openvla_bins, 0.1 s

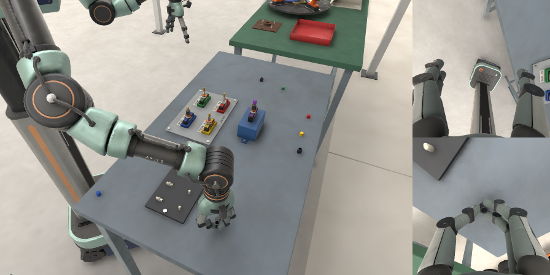R 25 229 701, 1 71 70, 92 -28 27, 3, tips 0 -9 145, 12 11 146, -12 9 146. L -132 -481 1226, 1 71 70, 61 55 -56, 126, tips 0 75 145, 12 -74 147, -12 -74 147. Base. Camera 1512, 0 -71 -70

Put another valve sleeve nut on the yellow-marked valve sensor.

127 116 135 128 106 106 0 128 128 128 128 128 128 128 128 128 128 128 128 128 128 128 255 128 128 128 128 128 128 128 128 128 128 128 128
